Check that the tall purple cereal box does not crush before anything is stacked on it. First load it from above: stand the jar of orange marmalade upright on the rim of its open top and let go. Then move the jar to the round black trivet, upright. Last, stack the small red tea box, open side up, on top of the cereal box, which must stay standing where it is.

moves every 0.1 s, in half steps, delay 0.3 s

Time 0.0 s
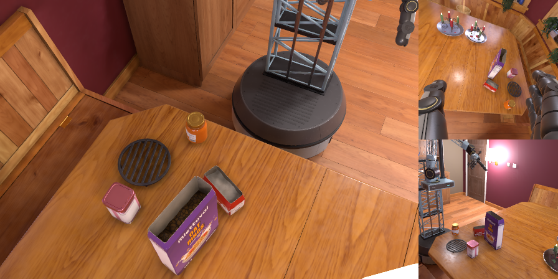C559 R576646411450561438414472543152t500408676i530590678m500590678r470590678e589553556

hold
R494506502t500503500i500497500m500497500r500497500
R486518507t500507500i500493500m500493500r500493500
R475536511500502500500t500510500i500490500m500490500r500490500
R463554516t500511500i500490500m500490500r500490500
R453572521498504498500t500509499i500490499m500490499r500490499
R445584525496508498500t500508499i500489499m500489499r500489499
R439590525496512496500t500506500i500489500m500489500r500489500
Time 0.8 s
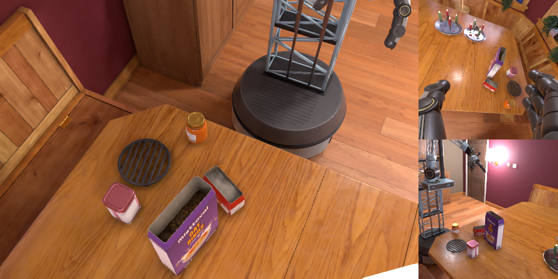C559 R572653414449561439414472544139t500417677i530580679m500580679r470580679e589553555

R441590525494516496500t500506500i500495500m500495500r500495500
R441590525494518496500t500507500i500495500m500495500r500495500
R441590527494518496500t500508500i500496500m500496500r500496500
R439590525494516494500t500501500i500497500m500497500r500497500
R439588525494516494500t500512501i500490500m500490500r500490500
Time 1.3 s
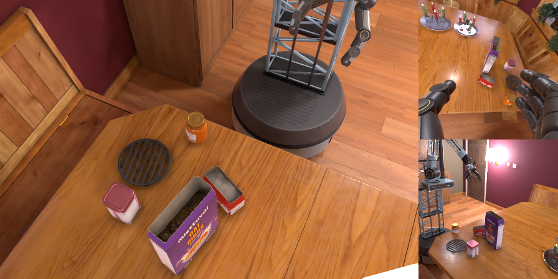C559 R557675420444559442419477554116t500428676i530567678m500567678r470567678e588554545

R439590527494518494500t500500499i500499500m500499500r500499500
R441590527494518496500t500503499
R441590525494518496500t500499499
R441588525494518494500
R441590525494516494500
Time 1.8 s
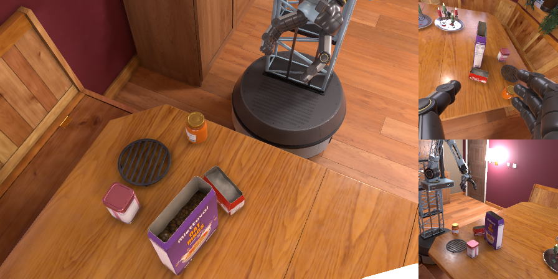C559 R541699428439559448427484567104t500434676i530562678m500562678r470562678e587560525

R441590525494516496500
R441590527494518496500
R441588527494518494500
R439588527494518494500
R439590525496516494500
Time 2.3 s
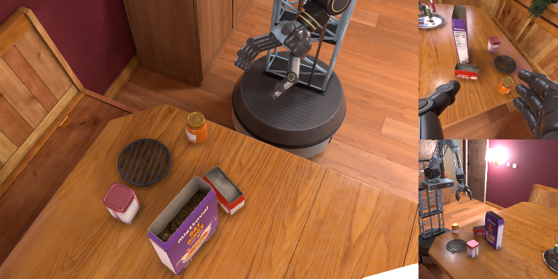C559 R526723434433559454438491578106t500434676i530563678m500563678r470563678e580571501

R441590523496516496500
R441588523494514496500
R441588521496512496500e446580433
R437590516498510496500
R440584505498506498500
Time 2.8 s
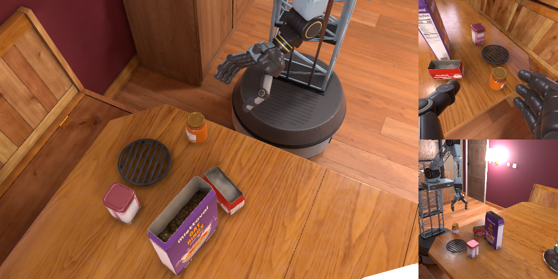C559 R510746441430560461450498587106t500434676i530563678m500563678r470563678e567589480

R444576497
R455558490
R469540490
R483520491
hold
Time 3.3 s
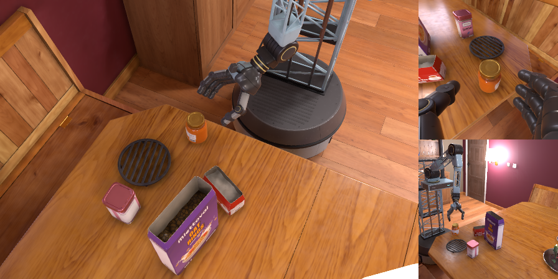C559 R495767442429560464454500589106t500434676i530563678m500563678r470563678e553609468

R500500500
hold
Rt500503500i500499500m500499500r500499500
R494508496t500504500i500496500m500496500r500496500
R488520493t500507500i500497500m500497500r500497500
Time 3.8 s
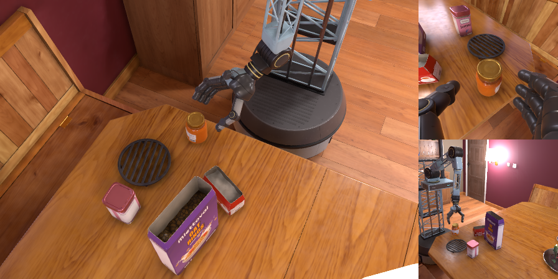C559 R493769441429560464454500589106t500434676i530563678m500563678r470563678e551612466

R475534487t500501500i500499500m500499500r500499500
R465546482t500503500i500497500m500497500r500497500
R463550480498502500500i500495500m500495500r500495500
R467546482t500503500
R475534485t500503500i500495500m500495500r500495500e487536487
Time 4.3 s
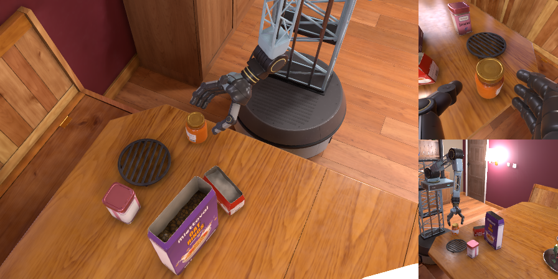C559 R488776439429560464454500589099t500438676i530561678m500561678r470561678e547618464

R479524489t500503500i500495500m500495500r500495500
R488516493i500495500m500495500r500495500
Rt500503500
Rt500503500
Rt500504500
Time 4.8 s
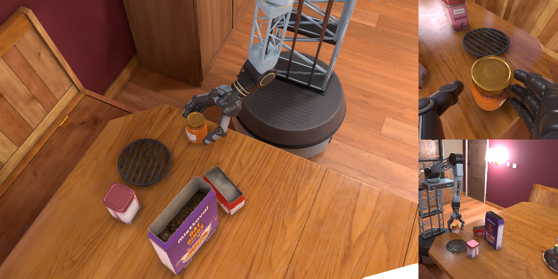C559 R482785435429560464455500589088t500442676i530553678m500553678r470553678e543627461

Rt500505500i500496500m500496500r500496500
Rt500505500i500495500m500495500r500495500
Rt500505500i500495500m500495500r500495500
Rt500505500i500495500m500495500r500495500
Rt500505500i500495500m500500501r500495500
Rt500505500i500495500m500501500r500495500
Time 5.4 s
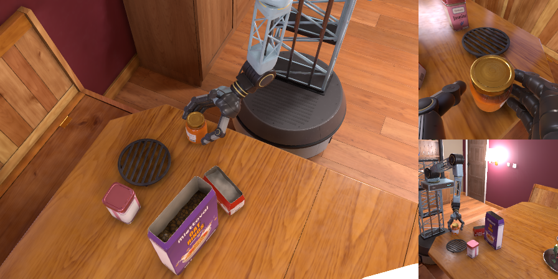C559 R482785435429560464455500589077t500447676i530548678m500548678r470548678e543627461

Rt500505500i500495500r500495500
Rt500505500i500501500r500499500
Rt500505500i500501500r500501500
Rt500505500r500501500
Rt500505500
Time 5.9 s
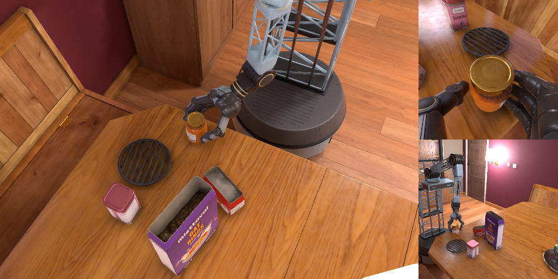C559 R482785436429560464455500589071t500454676i530543678m500548678r470543678e543627461

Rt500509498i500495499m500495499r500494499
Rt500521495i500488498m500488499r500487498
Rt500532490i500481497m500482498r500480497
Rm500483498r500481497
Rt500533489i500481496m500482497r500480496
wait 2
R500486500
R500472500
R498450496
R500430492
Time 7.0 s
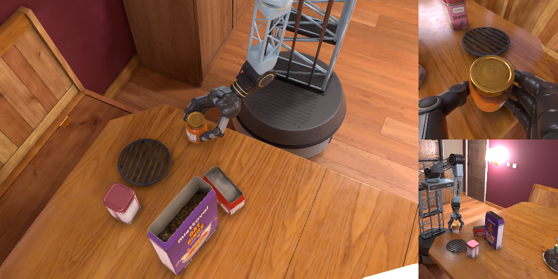C559 R482784435429560464455500589063t500460675i530542678m500546678r470542678e543627461

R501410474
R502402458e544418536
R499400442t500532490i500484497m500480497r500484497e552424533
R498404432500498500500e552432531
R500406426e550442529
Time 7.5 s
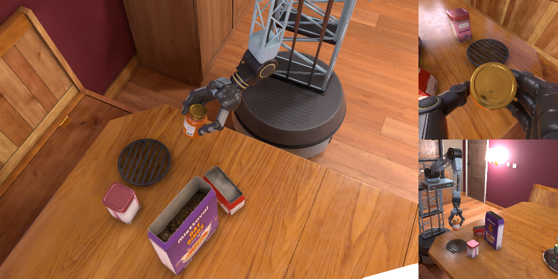C559 R482766430429560464455500589063t500460675i530539677m500547678r470539677e548610468

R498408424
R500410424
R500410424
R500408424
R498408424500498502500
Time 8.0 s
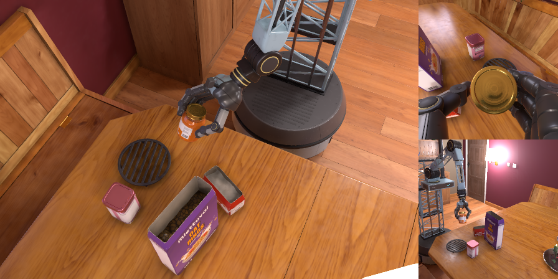C559 R481742411429560463454500589062t500461675i530539677m500547678r470538677e561596476

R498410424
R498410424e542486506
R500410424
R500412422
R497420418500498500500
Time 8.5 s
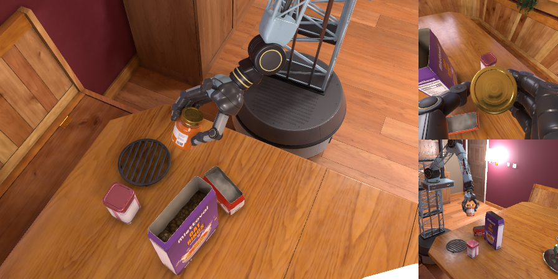C559 R480720391429560463454500589062t500461675i530539677m500547678r470538677e572589479

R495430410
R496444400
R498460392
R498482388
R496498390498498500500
